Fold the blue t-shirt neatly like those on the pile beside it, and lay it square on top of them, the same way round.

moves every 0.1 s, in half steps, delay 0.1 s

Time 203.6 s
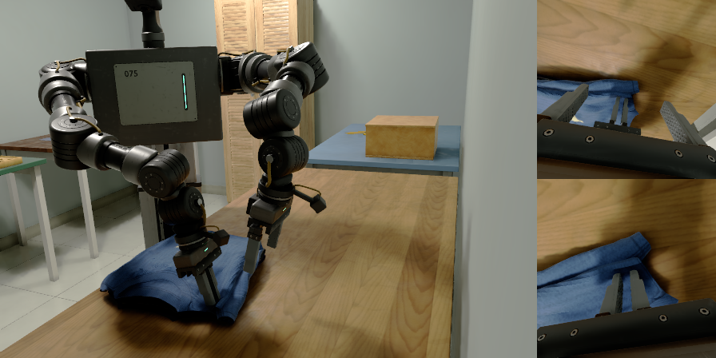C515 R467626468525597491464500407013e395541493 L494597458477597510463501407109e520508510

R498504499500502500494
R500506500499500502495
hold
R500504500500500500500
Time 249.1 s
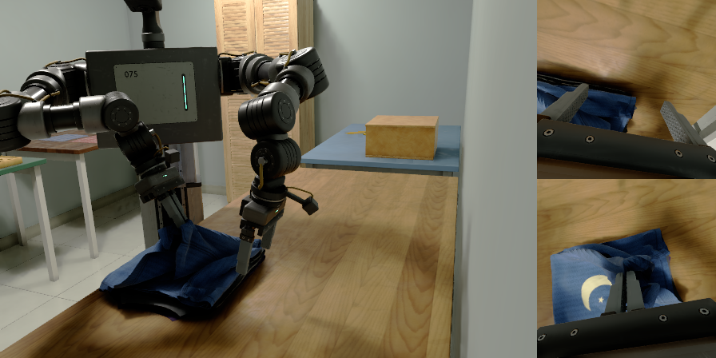C515 R449591493546587480463499407004e363528481 L491598460476597510463501407110e520510510

R507506493502500501500
R509508489
R511510486501500503500
R513512482502500504500
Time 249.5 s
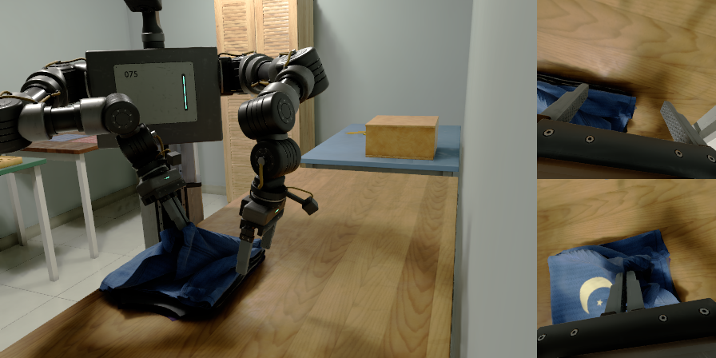C515 R451593491545587481463499407004e364529481 L491598460476597510463501407110e520510510

R515514481502500504500
R515516481502500504500
R516516482501500506500
R516516482501500506500
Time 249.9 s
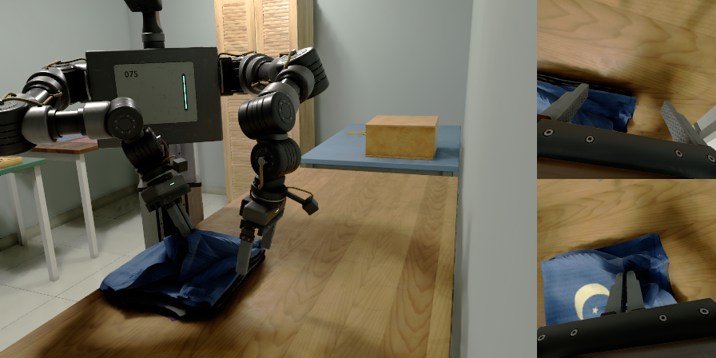C515 R454596487543589482463499407004e366530482 L491598460476597510463501407110e520510510

R515514481502500504500
R513516482502498504500
R515516481502500504500
R515516481501500506500
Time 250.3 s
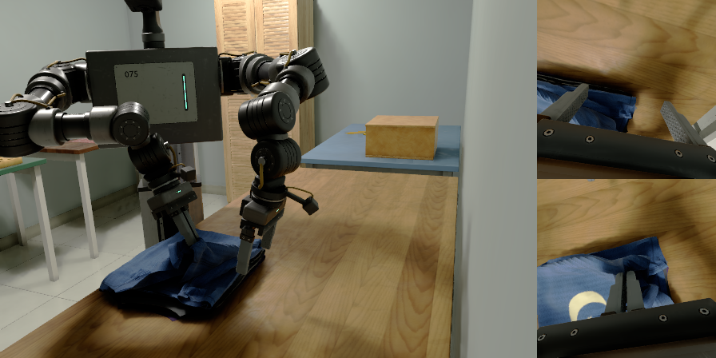C515 R457599483539590484463500407004e370531483 L491598460476597510463501407110e520510510

R515518484501500506500
R515518484501500506500
R515518484501500506500
R513518482501500506500
